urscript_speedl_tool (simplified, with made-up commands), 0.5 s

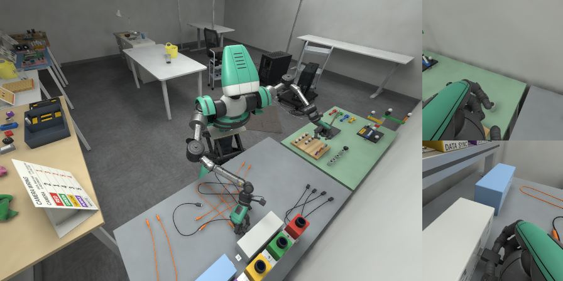R 184 928 344, 28 89 -36, -79 -1 -62, 6, tips 19 32 107, 18 60 108, 6 45 63, -10 43 56, -22 42 51. L 741 756 846, -3 87 -50, -100 1 7, 17, tips 17 -25 106, 17 -70 108, 6 -44 74, -10 -40 66, -21 -39 60. Base. Camera 1748, 2 68 74, 100 -2 0

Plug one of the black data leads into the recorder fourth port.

right: speedl(in_tool([0.004, 0.000, 0.003, 0.00, 0.00, 0.00]), a=5)
right: rq_move(255)
right: set_thumb([-0.001, 0.012, -0.007])
right: set_index([0.002, -0.010, -0.007])
right: set_middle([0.000, 0.000, 0.000])
right: set_ring([0.000, 0.000, 0.000])
right: set_little([0.000, 0.000, 0.000])
left: speedl(in_tool([0.000, 0.000, 0.000, 0.00, 0.00, 0.00]), a=5)
left: rq_move(208)
left: set_thumb([0.000, 0.000, 0.000])
left: set_index([0.000, 0.000, 0.000])
left: set_middle([0.000, 0.000, 0.000])
left: set_ring([0.000, 0.000, 0.000])
left: set_little([0.000, 0.000, 0.000])
set_base([0.000, 0.000, 0.000])
